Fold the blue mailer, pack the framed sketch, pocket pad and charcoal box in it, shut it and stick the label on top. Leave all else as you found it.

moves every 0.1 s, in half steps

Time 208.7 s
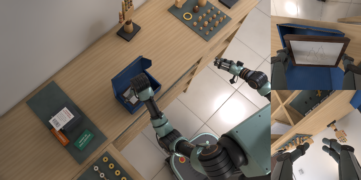C568 R613815417441541570421453460034t500474646i512525647m488525647e698799315 L497816375490597521431509428126t500577644i512424645m488425645e540797303

L511508555493512517500
L506530529494508510500
L503538506497502505500
L502526497
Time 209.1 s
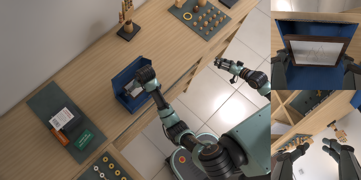C568 R613815417441541569421453460034t500474646i512525647m488525647e698799315 L498821382483597518427500432126t500577644i512424645m488425645e547795310

L502508497
hold
hold
L502514497
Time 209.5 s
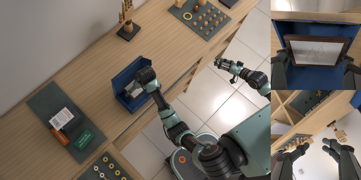C568 R613814417441540569421453460034t500474646i512525647m488525647e698799315 L499822382483597518427500432126t500577644i512424645m488425645e548796310

L502534497
L503550495
L502560497
L502566497
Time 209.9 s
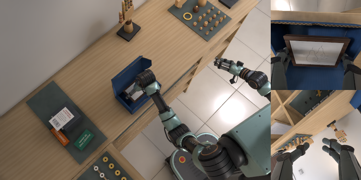C568 R613815417441540569421453460034t500474646i512525647m488525647e698799315 L499831382483597518427500432126t500577644i512424645m488425645e550798307

L501564498
L501552498
L500532500
L501518498
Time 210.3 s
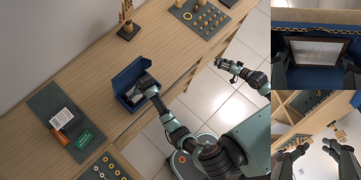C568 R613815417441540569421453460034t500474646i512525647m488525647e698799315 L499844382483597518427500432126t500577644i512424645m488425645e550799305

L502512497
L501504498
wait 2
L501500498t500490504i500507503m500507503
Lt500499500i500500501m500500501
Lt500501499i500499499m500499500
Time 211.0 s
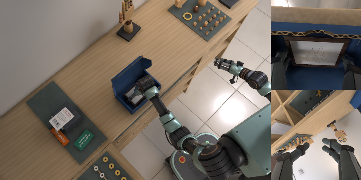C568 R613814417441540569421453460034t500474646i512525647m488525647e698799315 L499846382483597518427500432126t500578644i512423645m488424645e551799304

Lt500503498i500498498m500498499
Lt500503498i500497497m500497498
Lt500508495i500491494m500491494
Li500491495m500492495
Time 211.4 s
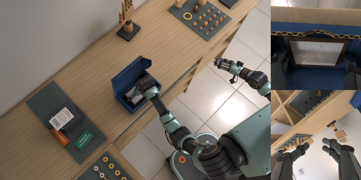C568 R613815417441540569421453460034t500474646i512525647m488525647e698799315 L499846382483597518427500432126t500582641i512419642m488420643e551799304

Lt500505497i500495497m500495496
Li500500501
Lt500500501
Lt500499501i500501501
Lm500500501
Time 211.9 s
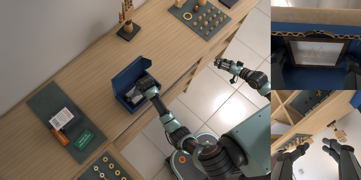C568 R613815417441540569421453460034t500474646i512525647m488525647e698799315 L499846382483597518427500432126t500586639i512415640m488414640e551799304

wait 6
L499498497
hold
hold
hold
L498476499t500490506i500509506m500511506
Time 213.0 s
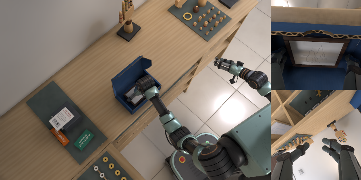C568 R613815417441540569421453460034t500474646i512525647m488525647e698799315 L499846382483597518427500432126t500586639i512415640m488415640e551799304

L498452499t500496503i500502501m500504502
L498426499t500492504i500506503m500507504
L498406499t500496502i500507503m500505503
L497394501t500496502i500505503
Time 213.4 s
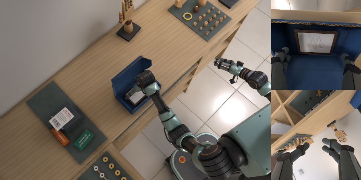C568 R613814417441540569421453460034t500474646i512525647m488525647e698799315 L498829382483597518427500432126t500578644i512423644m488423645e549798307

L490392497m500505502
L471414478t500498501i500503502
L448438458500502500500t500497501i500504501
L432476439499504502500t500495502i500505502m500505502
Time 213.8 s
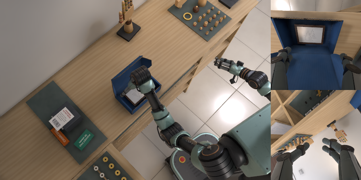C568 R613815417440540569421453460034t500474646i512525647m488525647e698799315 L490812376483597518426499433126t500574645i512427647m488427647e540794308

L423504429497504501500t500499500i500502500m500500499
L423514422494504499500m500499500
L425506419491504499500m500498499
L428500418491502499500i500499500
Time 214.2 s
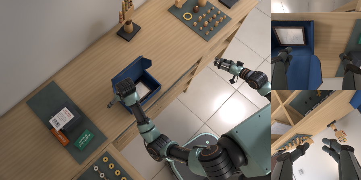C568 R613814417440540569421453460034t500474646i512525647m488525647e698799315 L474814360483598514424496435126t500574645i512428646m488427647e525793294

L428498418493500500500
L425494419493498500500
L424492420496496500500
L422492424497492501500
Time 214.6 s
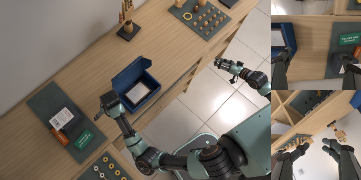C568 R613814417440540569421453460034t500474646i512525647m488525647e698799315 L458814343483598510426494433126t500574645i512427647m488428647e512786279

L419490424500490500500
L421488425502488501500
L423486426503486502500
L425486423506486501500
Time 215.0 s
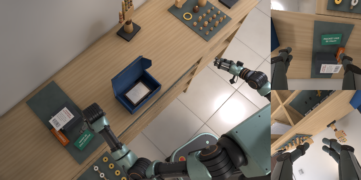C568 R613814417441540569421453460034t500474646i512525647m488525647e698799315 L440812327482598510432495427126t500574645i512427647m488427647e503776266

L429490423509486501500
L437516430509488501500
L448546446509490501500
L470578468506494501500
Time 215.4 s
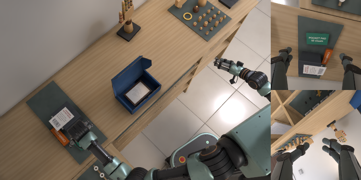C568 R613814417441540569421453460034t500474646i512525647m488525647e698799315 L427818313482597515439500421126t500574645i512427647m488427647e499769256

L490592489
L501584498
L503556499
L504526500
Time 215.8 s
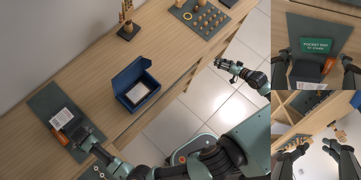C568 R613814417441541569421453460034t500474646i512525647m488525647e698799315 L426834313481597515439500421126t500574645i512427647m488427647e502774258

L503506499
hold
hold
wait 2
L504494500
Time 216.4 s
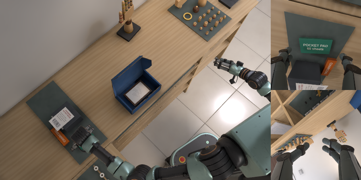C568 R613814417441541569421453460034t500474646i512525647m488525647e698799315 L426834313481597515439500421126t500574645i512427647m488427647e503775259

hold
hold
hold
L503518499t500494500i500505500m500505500
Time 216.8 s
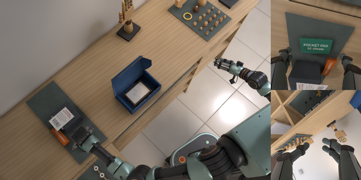C568 R613814417441540570421453460034t500474646i512525647m488525647e698799315 L426834313481597515439500421126t500574645i512427647m488427647e503775259

L504538500
L503542502t500495500i500504500m500505500
L500532500t500499500m500501500
L503518499t500495502i500504501m500504501
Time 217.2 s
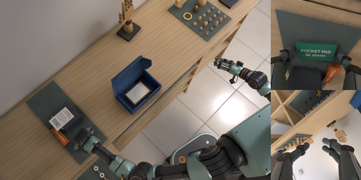C568 R613814417441541569421453460034t500474646i512525647m488525647e698799315 L426843313481597515439500421118t500568646i512433647m488433647e504778262

Lt500500501i500501500m500501500
Lt500496501i500504501m500505501
Lt500500499i500500499m500500499
Lt500496501i500503501m500503501
Lt500496499i500505499m500505499
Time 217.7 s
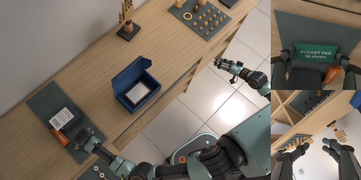C568 R613814417441540569421453460034t500474646i512525647m488525647e698799315 L426843313481597515439500421111t500564647i512436647m488437647e504778262

Lt500490499i500510499m500510499
Li500509499
Lt500499500i500499500m500500501
Lt500495502i500502502m500502502
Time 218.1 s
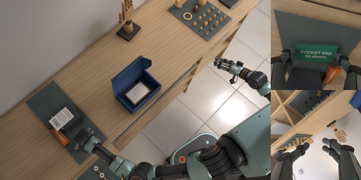C568 R613814417441540569421453460034t500474646i512525647m488525647e698799315 L426843313481597515439500421103t500561646i512440646m488441647e504778262

Lt500490502i500506502m500506502
hold
Lt500489501i500509501m500509501
hold
hold
Lm500509500
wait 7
L501500498
hold
hold
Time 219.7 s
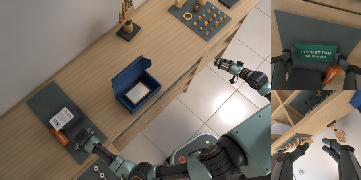C568 R613814417441540569421453460034t500474646i512525647m488525647e698799315 L426843313481597515439500421100t500559646i512441647m488443647e504778262

L501484498
L501464498
L501440498t500488500i500511500
L504424500t500488500i500514501m500502501
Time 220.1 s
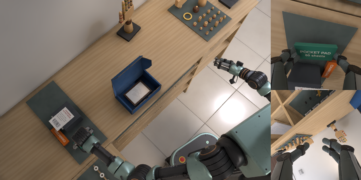C568 R613814417441540570421453460034t500474646i512525647m488525647e698799315 L426835313481597515439500421096t500557646i512440647m488448647e503776259

L510408503500502500500
L517406510499502497500
L541428529495502492500
L564458549492502490500
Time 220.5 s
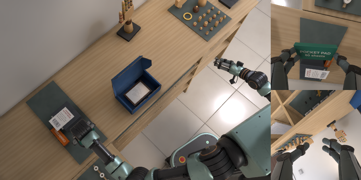C568 R613814417441540570421453460034t500474646i512525647m488525647e698799315 L432819317484598513438500422096t500557646i512440647m488448648e500771256

L577486562492502490500
L584502566493502489500
L584510566494502490500
L583512568495500492500
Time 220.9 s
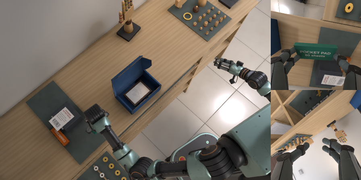C568 R613814417441541570421453460034t500474646i512525647m488525647e698799315 L449820331491599508437501422096t500557646i512440647m488448648e505779267

L583512568496498495500
L580510568496498495500
L581508571498498496500i500516501m500502500
L581504571501496498500
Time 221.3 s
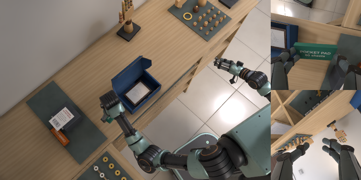C568 R613814417441541570421453460034t500474646i512525647m488525647e698799315 L467822346494600505438501421096t500557646i512440647m488448648e514788281

L578502569502496501500
L578502572503494502500
L578500572505492503500
L577498571507492504500
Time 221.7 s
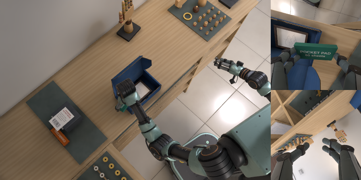C568 R613814417441541570421453460034t500474646i512525647m488525647e698799315 L483823362492599508443502418096t500557646i512441647m488449648e527794294

L577494571509492505500
L578492569509492505500
L582490565505492503500
L581490560500494500500
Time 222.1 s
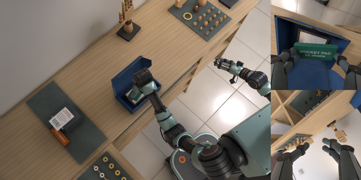C568 R613814417441540570421453460034t500474646i512525647m488525647e698799315 L500821377488599512447504415096t500557646i512441647m488449648e544796307

L556496547494506499500
L525496533494520499500
L489468519501526505500
L466442506510526511500
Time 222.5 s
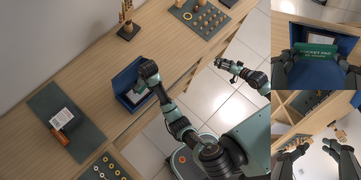C568 R613815417441541569421453460034t500474646i512525647m488525647e698799315 L503817384487598512436501423096t500557646i512441647m488449648e550793315

L466464494511526513500
L479506485507522511500
L489534487
L498538492
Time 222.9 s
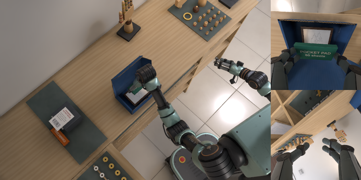C568 R613814417441540569421453460034t500474646i512525647m488525647e698799315 L499818382483597518427500431096t500557646i512441647m488449648e547795311

L500526496
L501508498
hold
L502498497500502500500
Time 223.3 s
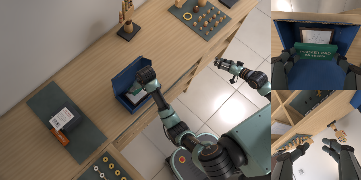C568 R613815417441540569421453460034t500474646i512525647m488525647e698799315 L499821382483597518427500431096t500557646i512441647m488449648e548796310

hold
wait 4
L498496499
hold
hold
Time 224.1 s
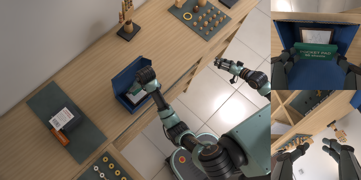C568 R613815417441540569421453460034t500474646i512525647m488525647e698799315 L499821382484597518427500432096t500557646i512441647m488449648e547796310

hold
L502514497
L502532497
L501546498
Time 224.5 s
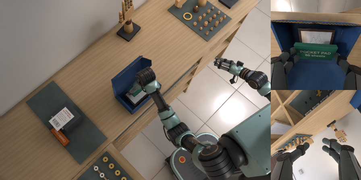C568 R613814417441540569421453460034t500474646i512525647m488525647e698799315 L499826382484597518427500432096t500557646i512441647m488449648e548796309

L500554500
L501558498
L499554497
L499542497
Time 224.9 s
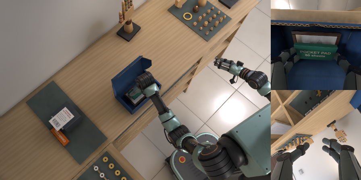C568 R613815417441540569421453460034t500474646i512525647m488525647e698799315 L499838382484597518427500432096t500557646i512441647m488449648e549798306

L501526498
L501512498
L502510497
L501510498
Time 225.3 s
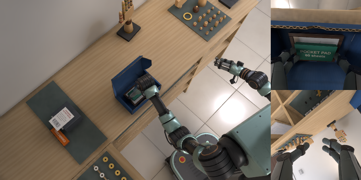C568 R613814417440540570421453460034t500474646i512525647m488525647e698799315 L499841382484597519427501432096t500557646i512441647m488448647e550799305

hold
hold
L500500500500500500500
hold
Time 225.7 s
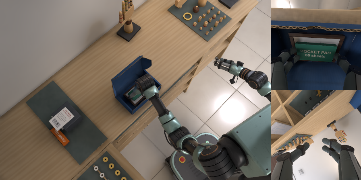C568 R613815417441540569421453460034t500474646i512525647m488525647e698799315 L499841382484597520427502432096t500558646i512441647m488448647e549799304

hold
hold
hold
L501498498500500500500
hold
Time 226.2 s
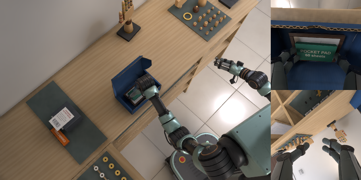C568 R613814417441540569421453460034t500474646i512525647m488525647e698799315 L499841382484597520426502432096t500558646i512441647m488449647e550799304

Lt500487500m500501499
hold
L501498498500500500500
hold
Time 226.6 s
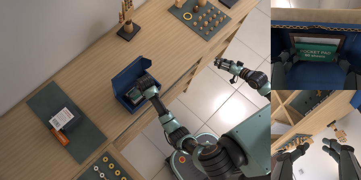C568 R613815417441540569421453460034t500474646i512525647m488525647e698799315 L499841382484597520426502432096t500557646i512440647m488448646e550799304

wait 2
Lt500490501i500514501
Lt500496501i500506501m500501500
Lt500501500i500499500m500499500
Lt500502500i500498500m500498500
Lt500503500i500497500m500496500
